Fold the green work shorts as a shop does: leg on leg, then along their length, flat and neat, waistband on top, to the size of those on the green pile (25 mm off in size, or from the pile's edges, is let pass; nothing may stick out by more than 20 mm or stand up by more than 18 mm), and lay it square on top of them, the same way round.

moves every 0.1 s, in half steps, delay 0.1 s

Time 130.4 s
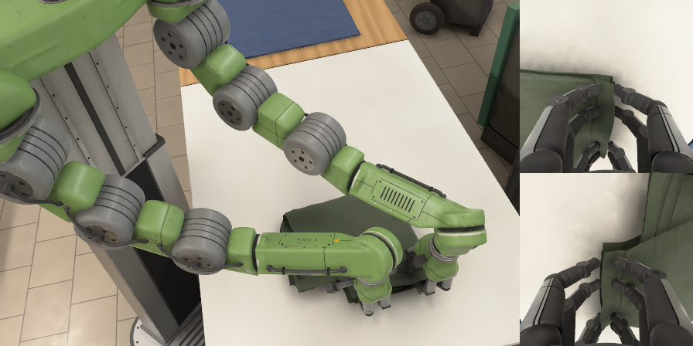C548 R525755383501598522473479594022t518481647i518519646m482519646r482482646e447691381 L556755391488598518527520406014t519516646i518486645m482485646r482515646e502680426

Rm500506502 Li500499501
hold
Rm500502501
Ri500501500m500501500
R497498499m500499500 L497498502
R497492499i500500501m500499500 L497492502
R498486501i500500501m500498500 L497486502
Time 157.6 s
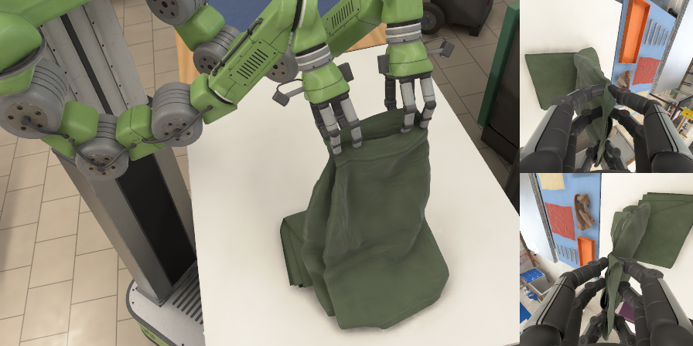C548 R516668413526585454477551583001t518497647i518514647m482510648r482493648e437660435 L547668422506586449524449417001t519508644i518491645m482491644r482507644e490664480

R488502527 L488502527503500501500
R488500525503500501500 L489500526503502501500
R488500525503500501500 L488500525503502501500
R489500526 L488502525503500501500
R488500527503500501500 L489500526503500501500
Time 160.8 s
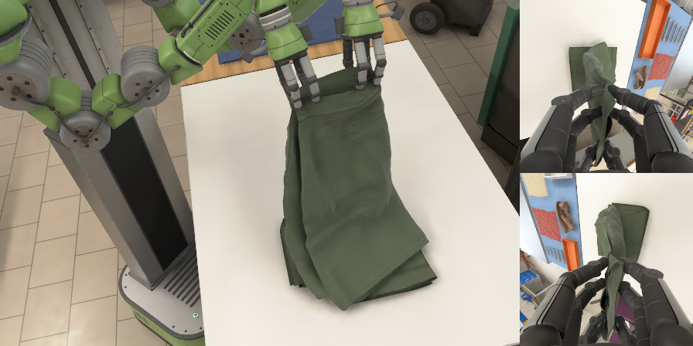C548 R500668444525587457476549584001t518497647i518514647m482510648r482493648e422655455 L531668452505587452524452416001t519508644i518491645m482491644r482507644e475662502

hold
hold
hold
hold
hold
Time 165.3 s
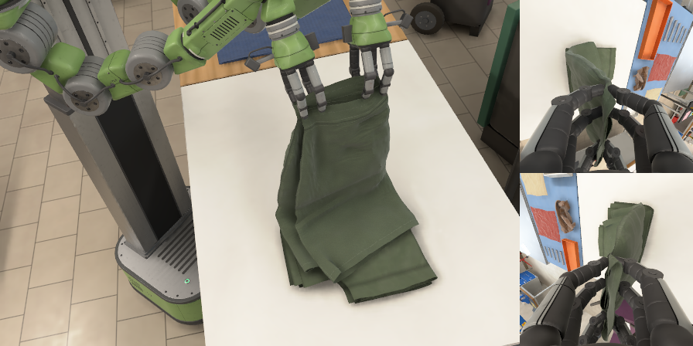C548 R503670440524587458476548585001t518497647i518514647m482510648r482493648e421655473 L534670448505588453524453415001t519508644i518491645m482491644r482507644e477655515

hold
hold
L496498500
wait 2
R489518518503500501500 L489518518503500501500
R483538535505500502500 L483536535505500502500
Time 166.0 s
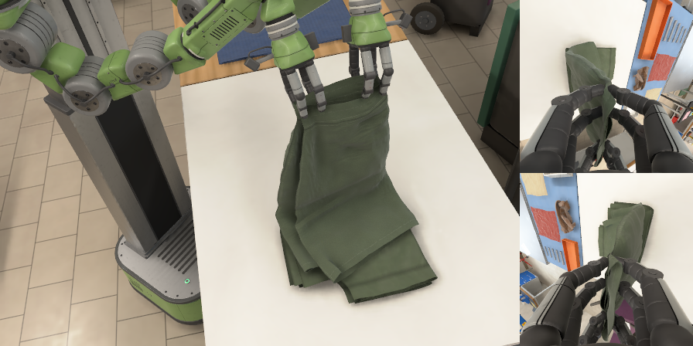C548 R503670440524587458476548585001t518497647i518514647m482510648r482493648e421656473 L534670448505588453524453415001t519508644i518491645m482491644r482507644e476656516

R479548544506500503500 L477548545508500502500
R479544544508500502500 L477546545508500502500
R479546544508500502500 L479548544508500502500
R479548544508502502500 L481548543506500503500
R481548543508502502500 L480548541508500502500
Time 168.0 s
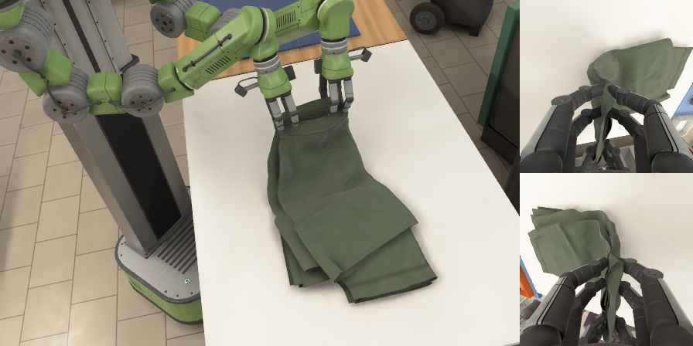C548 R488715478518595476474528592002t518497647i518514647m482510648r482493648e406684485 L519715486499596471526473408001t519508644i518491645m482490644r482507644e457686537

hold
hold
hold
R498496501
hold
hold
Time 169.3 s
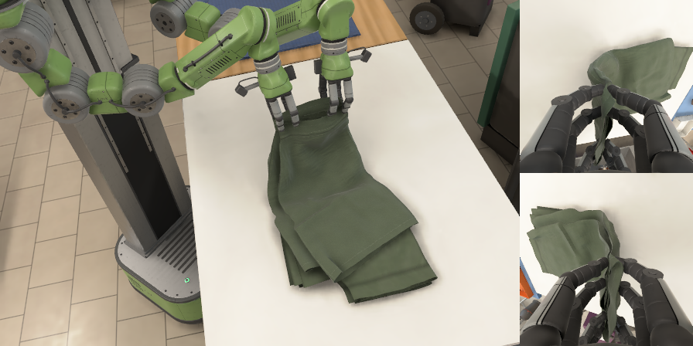C548 R488715480518596477474527593002t518497647i518514647m482510648r482493648e405684488 L518716488499596472526473407001t519508644i518491645m482490644r482507644e455686540

R492494511500500500500 B462523500
R493494513 B454528500
B447531500
B443534500
B440536500
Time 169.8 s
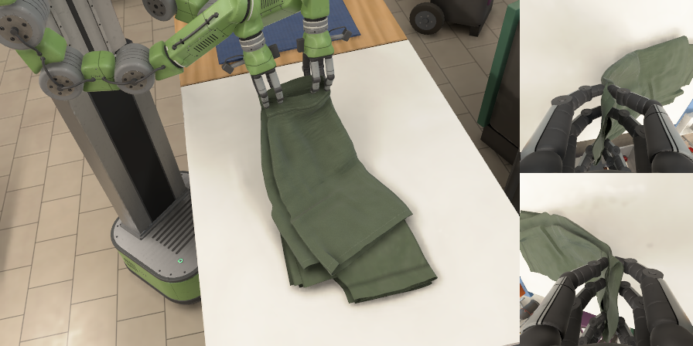C548 R477715507518596476474528593002t518497647i518514647m482510648r482493647e395684514 L508715515499596471526473407001t519508644i518491645m482490644r482507644e445686565

B440536500
B441535500
B445534500
B450531499
B456527499
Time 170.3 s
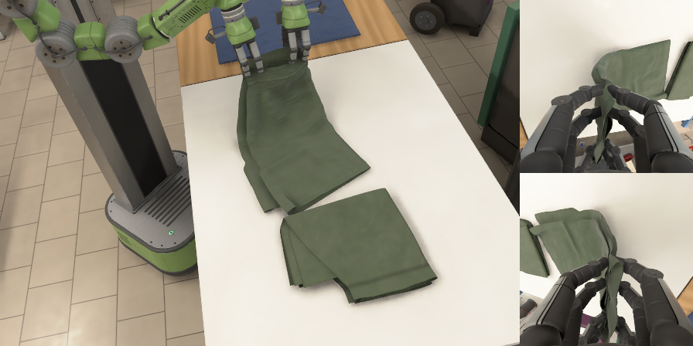C548 R465715539518596476474528593002t518497647i518514647m482510648r482493648e383684545 L495715547499596471526473408001t519508644i518491645m482490644r482507644e433686597

B464521500
B474516500
B484509500
hold
hold
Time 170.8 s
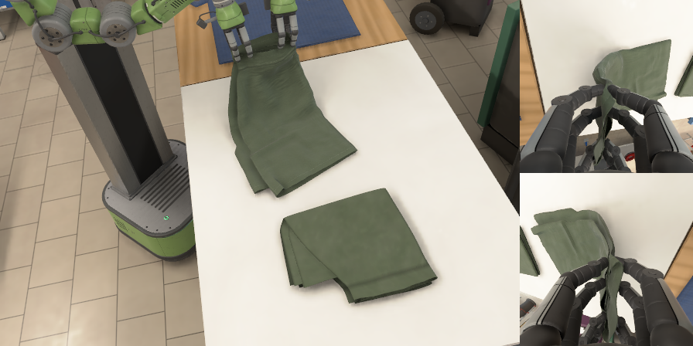C548 R459715552518596476474528593002t518497647i518514647m482510648r482493648e377684558 L490715560499596471526472408001t519508644i518491645m482490644r482507644e428686610

hold
hold
hold
hold
hold
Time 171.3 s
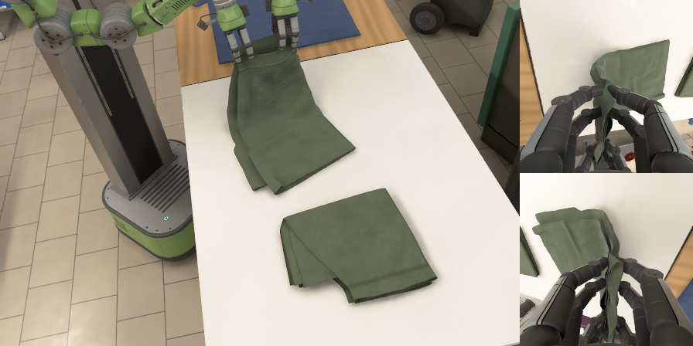C548 R460715551517596476474527593002t518497647i518514647m482510648r482493648e378684558 L491715559499596471526473407001t519508644i518491645m482490644r482507644e428686610

hold
hold
hold
hold
hold
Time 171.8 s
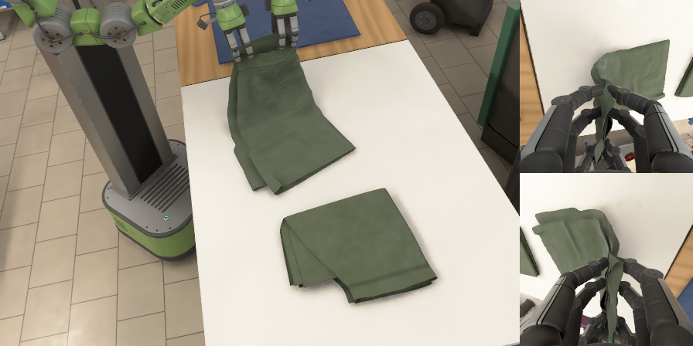C548 R460715551517596477474527593002t518497647i518514647m482510648r482493648e378684558 L491715559499596472526473407001t519508644i518491645m482490644r482507644e428686610

R496500505 L496500505
R493514516 L493514516
R488530527503500501500 L488528527503500501500
R486538533 L487538535
R487538535504500500500 L488538536504500500500
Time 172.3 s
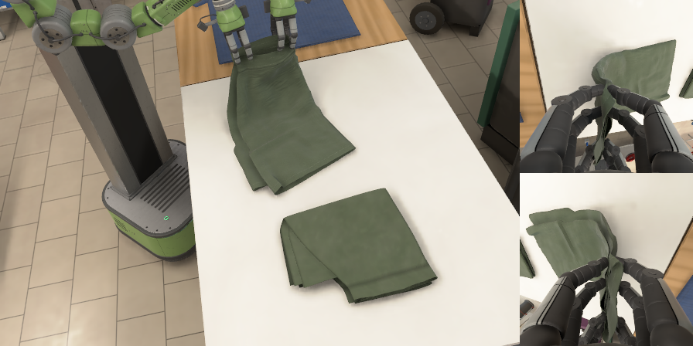C548 R459720556517596477474526593002t518497647i518514647m482510648r482493648e376687559 L489720564498596472526474407001t519508644i518491645m482490644r482507644e425689612

R486540536504498500500 L488540536
R485542534504498500500 L487540535504500500500
R486542533505500502500 L486544533505500502500
R490544531505500502500 L488544532506500503500
R491546528507500501500 L490546531508500502500
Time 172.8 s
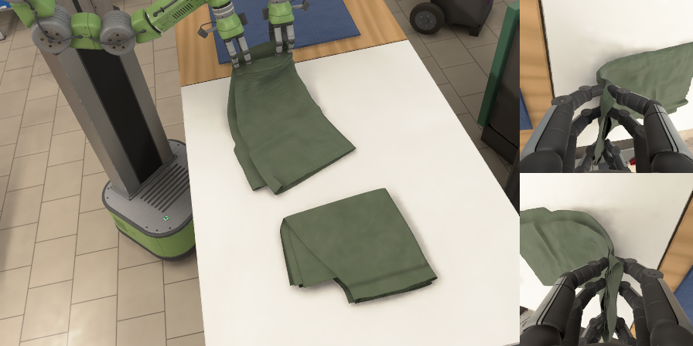C548 R456731565516597481473523594002t518497647i518515647m482510648r482493647e373693562 L487731573498597476527478406001t519508644i518491645m482490644r482507644e421694617

R489548529507500501500 L489548529507500501500
R487546530508500502500 L489548529507500501500
R489544529 L489544529505500502500
R490540524505500502500 L490540527505500502500
R491536521507500501500 L491534521505500502500
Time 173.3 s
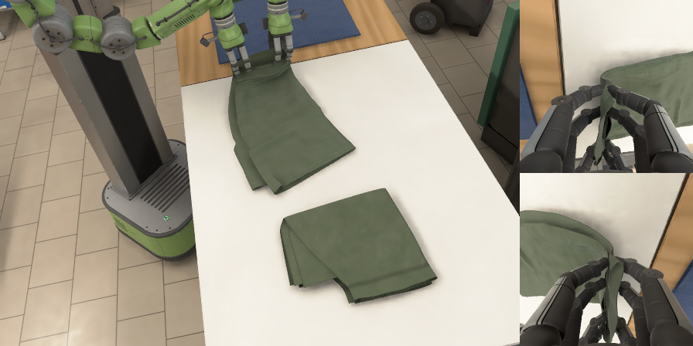C548 R454743572514598486473518595002t518497647i518515647m482510648r482493647e371698563 L485743581496598481527483405001t519507644i518491645m482490644r482507644e417698619

R492532518507500501500 L492532518505500502500
R490532519505500502500 L492530518504500500500
R490532519505500502500 L492532518504500500500
R492530518 L492530518505500502500
R493524513504500500500i500456471 L493524513505500502500
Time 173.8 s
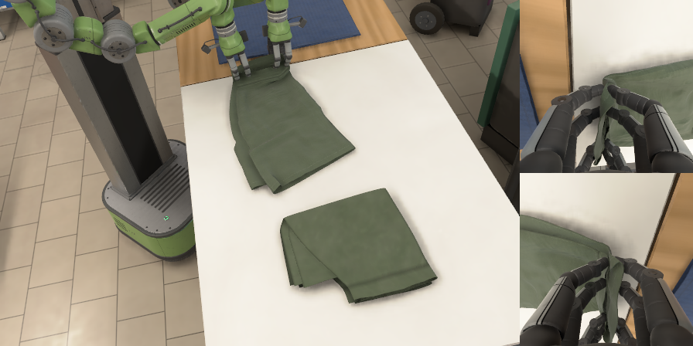C548 R452752577513599490473513595002t518497647i518515647m482510648r482493647e370701563 L483752585495599485527487405001t519507643i518491645m482490644r482507643e415701621

R496518509504500500500 L495518507
R496514505504500500500 L496516505
R496514505 L496514505502500499500
hold
L497502502
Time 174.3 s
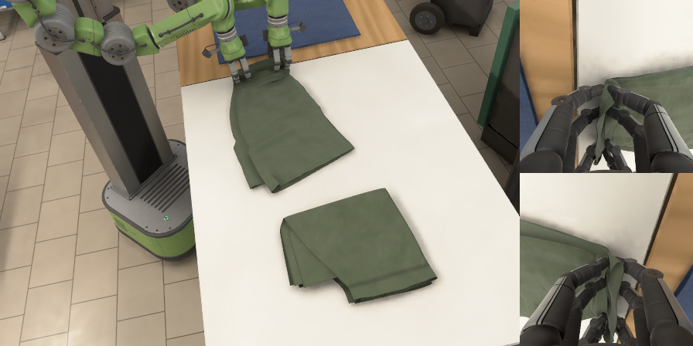C548 R452756579513599492473511596002t518497647i518515647m482510648r482493647e369702563 L483756587495599487527489404001t519507643i518490645m482490644r482507643e414702621

hold
hold
hold
hold
R497500499
L497500499
hold
R498500501
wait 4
R497500502503500501500t501528481i500458473m500457470r500539471 L497498502503500501500t500478487
Rt501517490i500469485m500470483r500527484 L498500504t500479488i500534477m500533479r500468479
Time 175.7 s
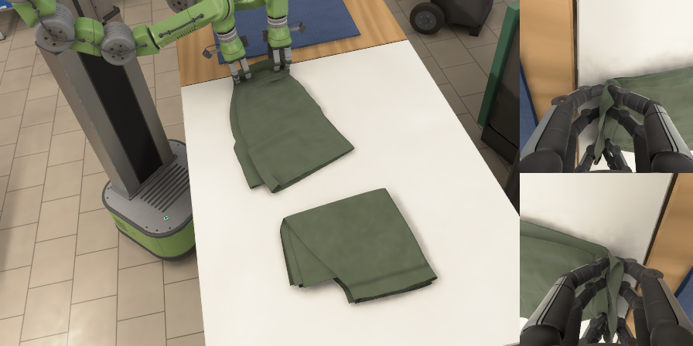C548 R452756579513599493473511596002t518497647i518515647m482510648r482493647e370702563 L483756587495599487527489404001t519507643i518490645m482490644r482507643e414702621

R496500505503500501500t501497497i500490496m500493495r500503496 L498500504503500501500t500485492i500527484m500526486r500476486
R496500505t501495500i500493499m500498499r500499499 L496500505t500498500i500509496m500509497r500494498
R496500505503500501500t500490500i500499499m500504499r500493499 L496500505503500501500t500507503i500495501m500496502r500507503
R496498505503500501500i500499500m500502499r500496500 L497500506t500509503i500493501m500493502r500510503
R496498505503500501500t500489499i500505499m500507498r500490499 L498500504503498501500t500512502i500490501m500490502r500513502
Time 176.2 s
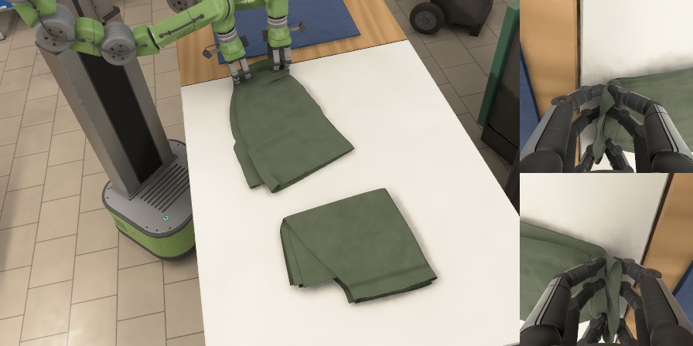C548 R452757580512599495473508596008t518488647i518512647m482512647r482489646e370702563 L483757589494599490527492404006t518511645i518489646m482489645r482509645e414702621

R497500506503500501500t500495500i500503500m500504499r500495500 L496500505503498501500t500508502i500494501m500494501r500507501
R496500505503500501500t500495500i500507500m500508500r500493500 L496498505503500501500t500510501i500494500m500494500r500508500
R498500504503500501500m500505500 L496498505i500497500m500497500
R498500504t500495500i500508500m500506500r500494500 L498498504503500501500t500509500i500495500m500495500r500508500
R496500505503500501500t500498500i500504500m500502500r500497500 L496500505m500497500r500504500
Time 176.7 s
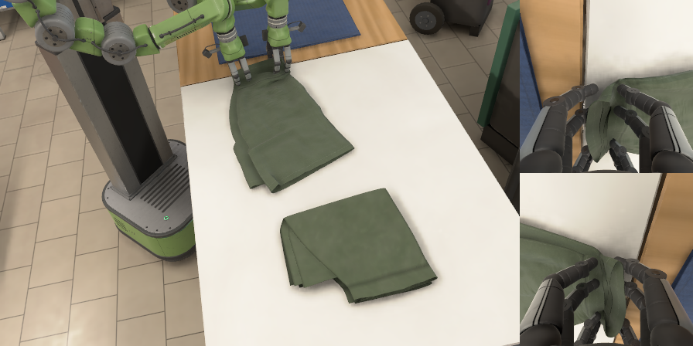C548 R451757582511599497473506596023t518480646i518519647m482520646r482480646e370702564 L482757590493599491527494404030t518525647i518479646m482479647r482521646e414702621

R496500505t500495500i500507500m500505500r500494500 L498500504503500501500t500502499i500495500m500495500r500506500
R496498505503500501500t500497500i500503500m500503500r500497500 L496500505503500501500i500495500m500495500r500506501
R496498505t500494500i500506500m500506500r500494500 L498498504t500500499i500495500m500495500r500508501
R496500505504500500500 L496498505504500500500t500501500r500507501
R496500509504500500500 L496498509504500500500r500506500
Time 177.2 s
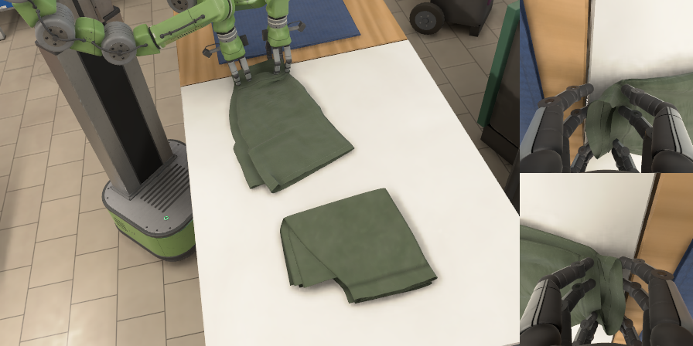C548 R451757583511599499473504596038t518473646i518526647m482526646r482473646e370702564 L482757591493600493527496404040t518529646i518472647m482472647r482529647e414702621

R495500512505500502500 L496500514505500502500
R493498516505500502500 L495500516505500502500r500502500
R493498516505500502500 L495498516505500502500t500499500
R493498516505500502500 L495498516507500501500r500499500
R494498515507500501500 L497498515507500501500
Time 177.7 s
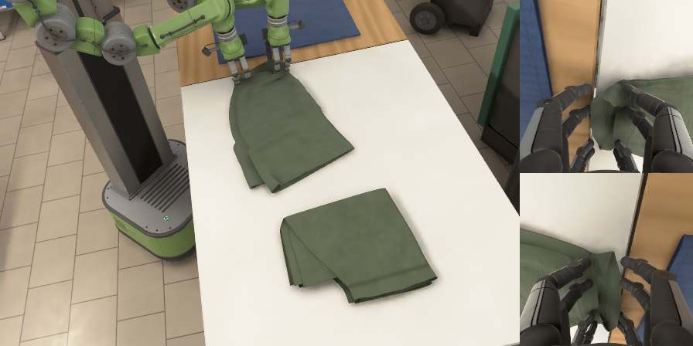C548 R450757587510599503473500596042t518471646i518529647m482529646r482471646e370702564 L482757595492600498527500404042t518530647i518471647m482471647r482533647e414701621

R494498515507500501500 L497500515506500503500r500497500
R493496513505500502500t500499500i500501500m500501500r500499500 L497496515505500502500t500501500i500499500m500499500r500498500
R492482509 L500482512503500501500
R489468504499500498500t500498500i500502500m500502500r500498500 L503468505497500499500t500502500i500498500m500498500r500501500
R488460500496500498500 L506458503r500501500
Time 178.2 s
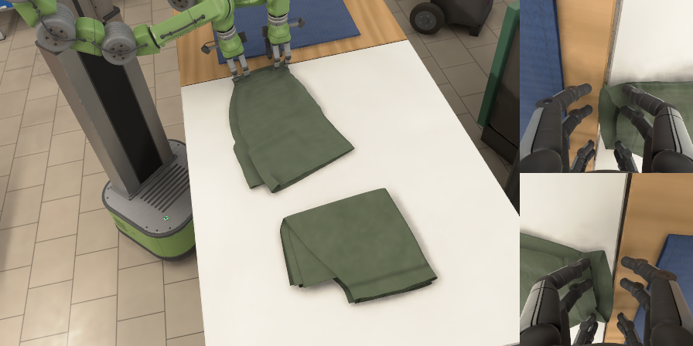C548 R449755590509599507473495596043t518470647i518529647m482529646r482470646e369702564 L482755598490600502527505404043t518530647i518470647m482471647r482530647e415699622

R487456493495500498500i500502500m500502500r500498500 L507454501495500498500t500502500i500498500m500498500
R485444474489500497500t500499500 L510444497491500496500t500501500
R478434453485500497500t500499500i500502500m500502500 L512434493485500494500t500501500i500498500m500498500r500501500
R475428440482500496500r500499500 L512426493484500495500i500499500
R474426439482500496500t500499500m500502500r500499500 L511424491482500496500t500501500i500499500m500498500r500502500
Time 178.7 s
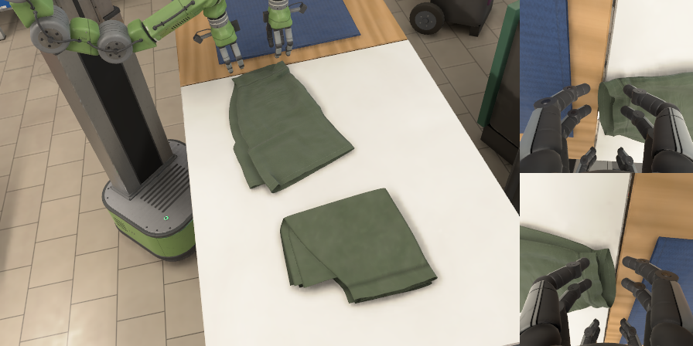C548 R445742583511599499473504596048t518468646i518532647m482532646r482468646e366699563 L485741598493600493527495404047t518532647i518468647m482468647r482531647e416694622

R474426439481500495500t500499500i500501500 L513424490482500496500t500501500i500499500m500499500
R477430444482500496500r500499500 L513430490484500495500
R486454462487500498500 L508454493
hold
R497498495
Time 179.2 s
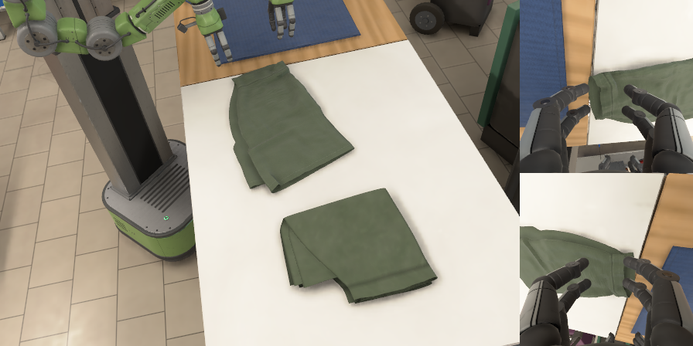C548 R441726571515598487473517595049t518467646i518533647m482533646r482467646e362694561 L488726596496598482527483405049t518533646i518467647m482467647r482533647e419689623

hold
L498498501499500498500
L496498500
R499498489500502500500m500499500 L496498500
R501500469501506497500
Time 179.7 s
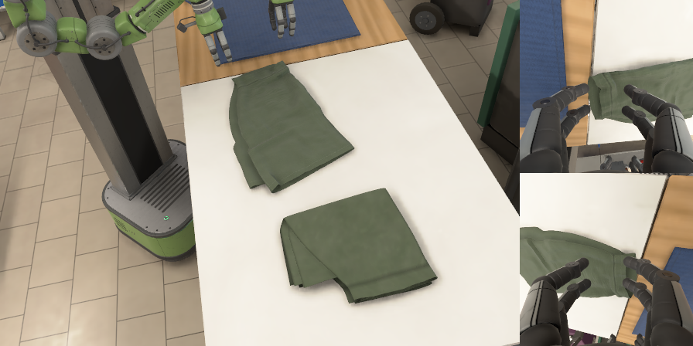C548 R441727570515598486473517595049t518467646i518533647m482533646r482467646e362694561 L488726596497598481527483405049t518533646i518467647m482467647r482533647e418689623

R506500450502512495500t500502500i500497500m500497500r500503500 L496498498
R510504437501514493500t500506499i500491498m500492499r500508499 L494500497
R511506427501516493500t500502500i500497500m500498500r500503500 L489502493
R511508422501516493500t500499500i500501500m500501500r500499500 L482506489499500498500
R513510417500518491500t500499501i500503501m500502501r500498501 L475508484t500499500i500501500m500501500r500499500
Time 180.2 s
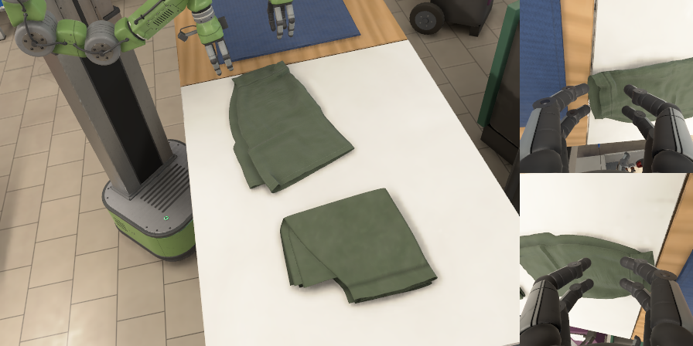C548 R444728556518597485484517597041t518471646i518528646m482528646r482472646e362697556 L487727595497598481527483405049t518533646i518467647m482467647r482533647e417690623

R514512411500520491500 L469512481499500498500
R513516405501520490500t500502500i500497500m500497500r500503500 L464514477498500497500t500498499i500504499m500504499r500496499
R516518402500520488500t500501500i500499500m500499500r500501500e499508470 L462518473498500497500t500499500i500501500m500501500r500499500
R515520400500522488500t500503499i500497499m500497499r500503499 L458518471500500496500t500498500i500503500m500503500r500497500
R516522399500522488500t500501500i500499500m500499500r500501500 L455522470500500496500t500500501i500500501m500499500r500500501
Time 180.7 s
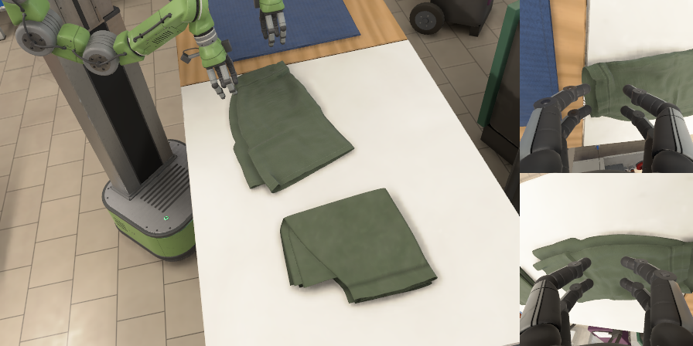C548 R448732532523596483503517599042t518471647i518528647m482529646r482472647e362700548 L479731589500598480526481405045t518531646i518469646m482469646r482531646e409696623

R515524397500522488500t500502500i500497500m500498500r500502500 L454526468497502495500t500499500i500503500m500503500r500497500
R517526396500522488500t500506499i500491498m500491498r500509498 L454532468497502495500i500499500m500499500r500501500
R517526396499524489500t500501500i500498500m500498500r500502500 L454534468t500499500i500501500m500501500r500499500
R516528399499522489500t500506498i500492498m500491498r500509498 L455536470498500497500i500499500
R516530402501522490500t500499500i500503501m500502501r500498501 L455538470498500497500t500498500i500503500m500503500r500496500
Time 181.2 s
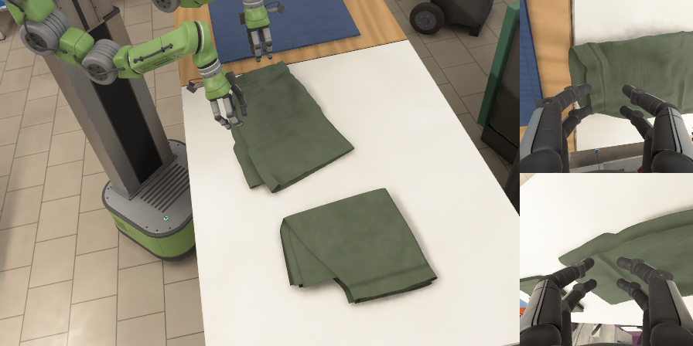C548 R453738506527594479524515596032t518475646i518523646m482523645r482477646e366702540 L468738581503598479525479405043t518530646i518471647m482470646r482530647e399703625

R516530406501520490500t500499501 L456540472497500495500t500499500i500501500m500501500r500499500
R515530409499520489500t500498501i500503501 L460538474
R513530414499518489500t500500501i500501501 L464534477498500497500
R513530421500518491500t500501500i500498500m500498500r500502500 L468530479
R514528428501516493500t500506499i500491498m500491498r500509498 L474528483500500496500
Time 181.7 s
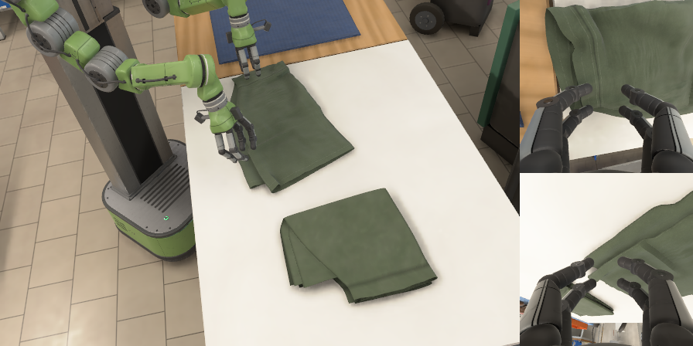C548 R457747482531592475541511590033t518475647i518524646m482524646r482476646e370700531 L459748574507597478524477406041t518529647i518472647m482472646r482528647e391707628

R512528436501514493500t500502500i500497500m500498500r500502500 L481520488
R510526444501512493500i500501501m500501501r500499501 L486514492
R505520460499510494500i500504501 L491506496
R501508481t500499500 L495502498
Rr500499500
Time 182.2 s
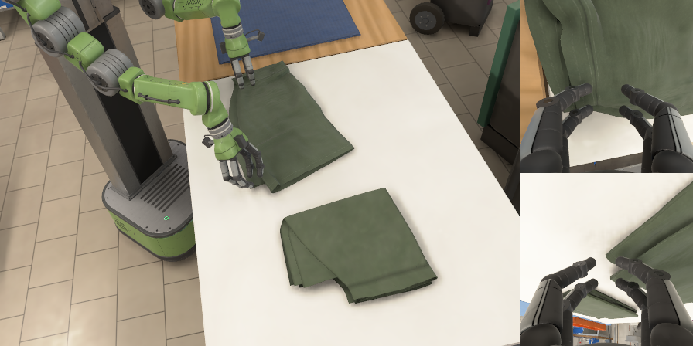C548 R460753467532590472552508585028t518478647i518522647m482522647r482478647e373698525 L455752571508597478524476406041t518529647i518472647m482472646r482528647e389709630

Rm500501500
R499498503
hold
hold
R501500502 L501500502
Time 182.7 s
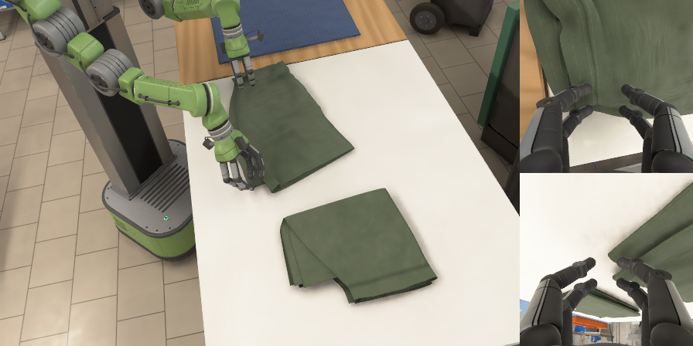C548 R460753467532590471552509585030t518477646i518523647m482523647r482477647e373698525 L455752571508597478524476406041t518529647i518472647m482472646r482528647e389709630

hold
L501498502
hold
hold
R497504502 L498506501
R497512502 L497514502
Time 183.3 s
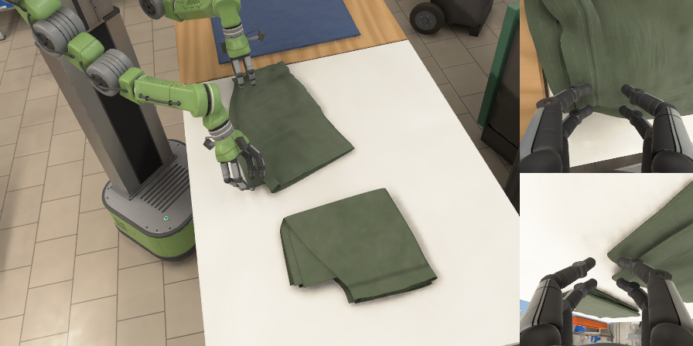C548 R461753468532590471552509585030t518477646i518523647m482523647r482477647e374698525 L456752571508597478524476406041t518529647i518472647m482472646r482528647e389709630

R495518503 L497518502
R497516502 L497516502
R497510502 L498512501
R497506502 L498508501
L498506501
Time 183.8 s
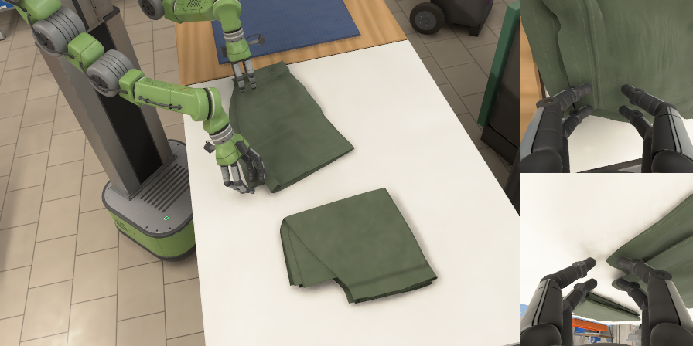C548 R460757468532590471551509585030t518477646i518523647m482523647r482477647e373699525 L455757572508597478524476406041t518529647i518472647m482472646r482528647e388710630

R498504501 L498506501
R498504501 L498506501
R498504501 L498506501
R498504501
Lm500499501
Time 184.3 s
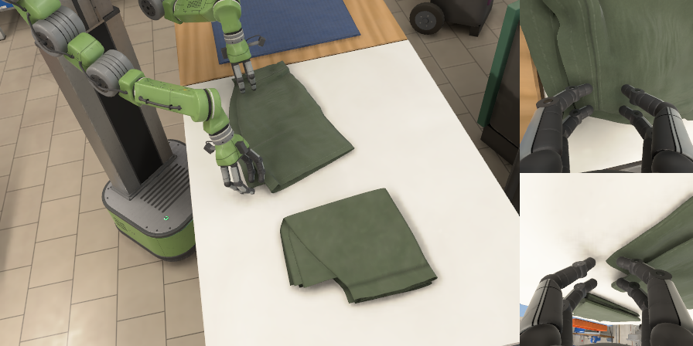C548 R460758468533590471552509585029t518477646i518522646m482523647r482477647e373699525 L455757572509597478524476406040t518529647i518472646m482473646r482528647e388710630

Ri500501501
L497504499
Ri500502501
L497504502i500499501m500498501
Ri500502501 L496504505
L495504507
L495504507
L494504510i500497501m500496502
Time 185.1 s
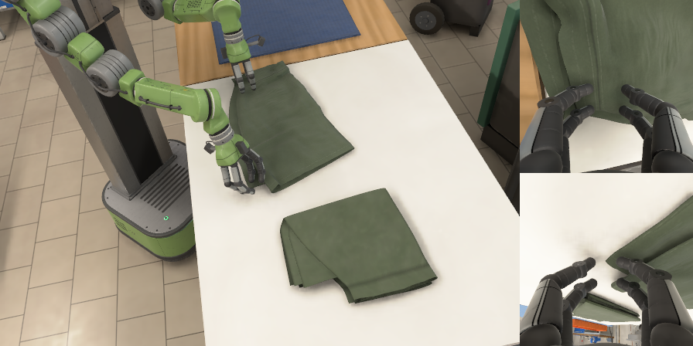C548 R460758468533590471552508585029t518477646i518522646m482523647r482477647e373699525 L455757572509597478523476406039t518529647i518474646m482474646r482528647e388710631

Ri500503501 L494504510i500496501m500495502
L494504513m500494502
Ri500503502 L494504513i500495501m500493502
L494504513m500492501
L494504513i500494501
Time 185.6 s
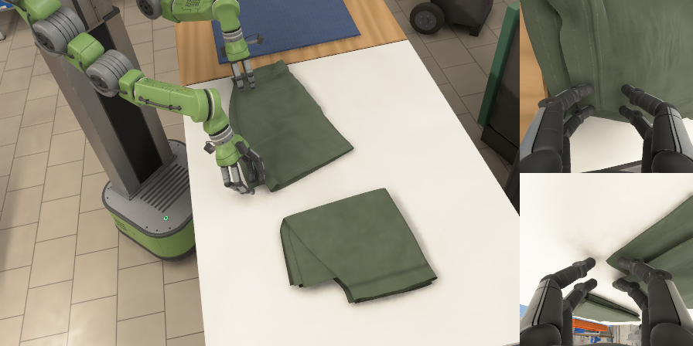C548 R460757468533590471552508585030t518477646i518523646m482523647r482477647e373699525 L454757575509597478523476406039t518529647i518474646m482475647r482528647e386710632

L494504515m500491501
L496504514i500494501
L495504512m500491502
Ri500503501 L494504510m500491502
L494504510i500494501m500490502
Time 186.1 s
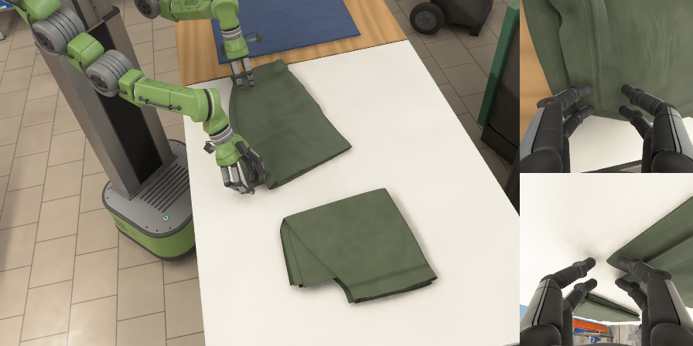C548 R460757468533590472551508585030t518477646i518523647m482523647r482477647e373699525 L453757577509597478523476406040t518529647i518472647m482474646r482528647e384710633

L494504510
hold
Lm500490501
hold
Lm500490501
Li500496501
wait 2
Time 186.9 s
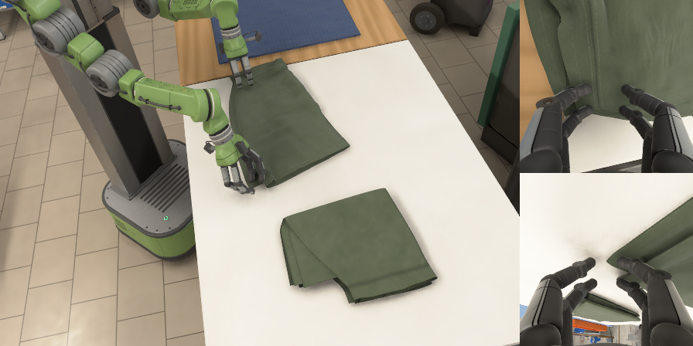C548 R460758468533590472551508585030t518477646i518523646m482523647r482477647e373699525 L453757578509597478523476406041t518529647i518471647m482472646r482528647e384709633

hold
Ri500503500
Li500497501
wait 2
L497504506i500497500
Ri500502502 L498504508
L496504509
L494504510m500491502
L495504512i500498501
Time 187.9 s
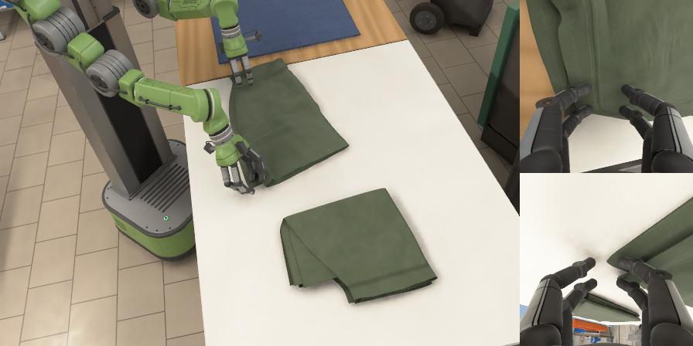C548 R460757468533590472551508585030t518477646i518523647m482523647r482477647e373699525 L453757579509597478523476406041t518529647i518471646m482472646r482528647e383709634

L493504513
L493504513
L493504513
L495504512
L495504512
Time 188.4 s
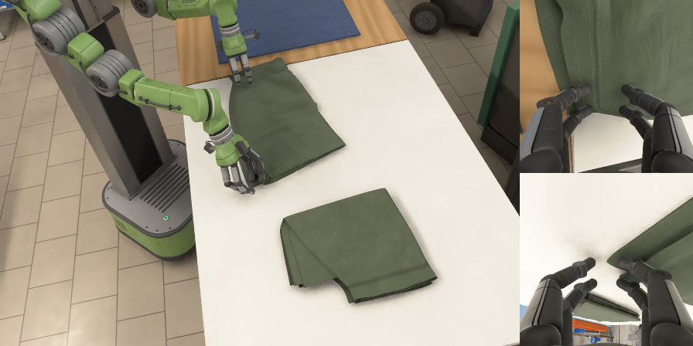C548 R460757468533590472551508585030t518477646i518523647m482523647r482477647e373699525 L452757581509597478523476406041t518529647i518472647m482472647r482528647e381709634

L493504513
L493504513
L494504510
L495504507i500498500
hold
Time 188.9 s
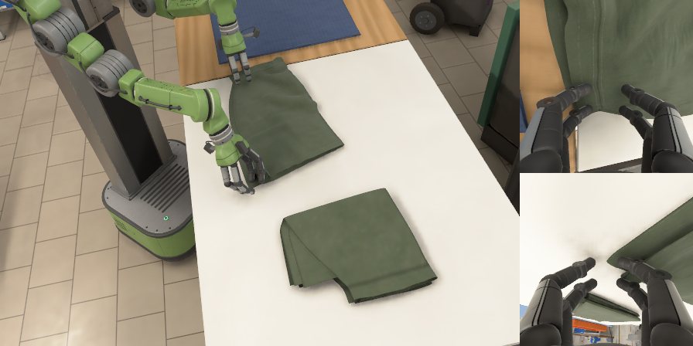C548 R460757468533590472551508585030t518477646i518523647m482523647r482477647e373699525 L451757583509597478523476406041t518529647i518472647m482471647r482528647e380709635

hold
Lm500492501
L498504504
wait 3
R499506498i500503501 L496504505
hold
L497504506
R499506498 L496504505i500497501m500493501
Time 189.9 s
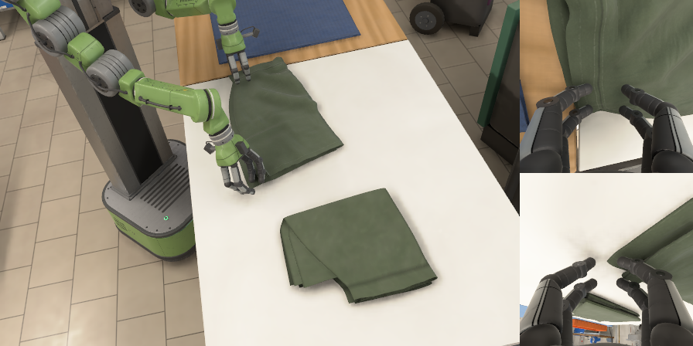C548 R460757468533590472551508585030t518477646i518524647m482523647r482477647e373699525 L451757584509597478523476406040t518529647i518472646m482471647r482528647e379709635

Ri500502501 L494504506
R498506497
Ri500501501 L495504507
R498506497
Ri500500501e502498499 L496504505e497510502
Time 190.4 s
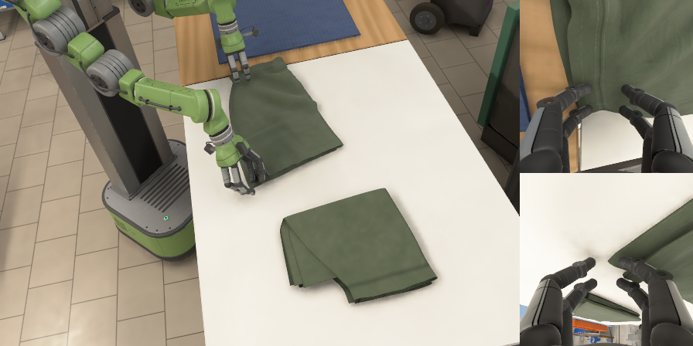C548 R460757467533590472551508585032t518477646i518525647m482523647r482477647e374698525 L450757584509597478523476406041t518529647i518472647m482471647r482528647e379709636

hold
R499506498i500499500 Lm500494501
Ri500498500
hold
Li500497500
R495500498i500498500
R495492498i500497500
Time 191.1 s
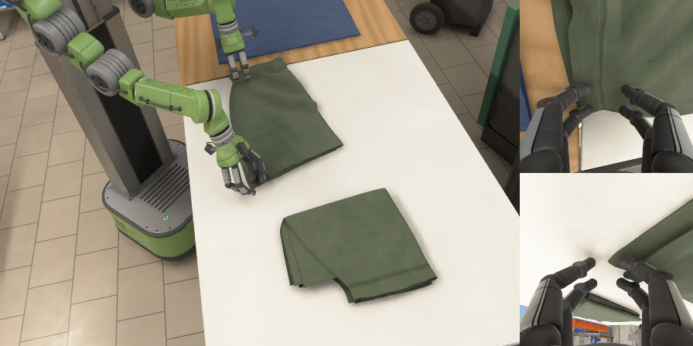C548 R460757467533590472551508585032t518477646i518525647m482523647r482477647e374698524 L450757585509597478523476406040t518529647i518472646m482471647r482528647e379710636

R495484498i500497500 Lm500494501
R495476498t500499500r500499500
R498480501500506500500t500498500i500501500m500501500r500498500 L496502505m500495501
R505488504503514501500t500499500i500501500r500499500
R511492507504522500500t500498500i500504500m500503500r500497500
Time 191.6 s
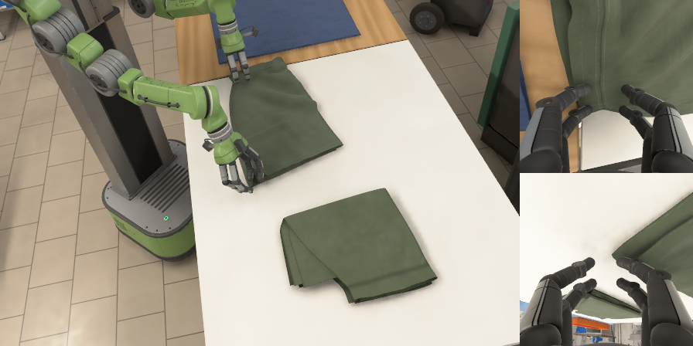C548 R460754467531590471555508583031t518476646i518523647m482524647r482476647e374697525 L450757585509597478523476406041t518529647i518471646m482471647r482528647e378710636

R515494510503528498500t500499500i500501500m500501500r500499500 Li500498501m500496501
R517494509503532498500t500496500i500504500m500504500r500496500
R518494511505536497500t500499500i500501500m500501500r500499500
R518492511505536497500t500496500i500505500m500505500r500496500
R518494511506536499500t500499500i500501500m500501500r500499500 Lm500497501
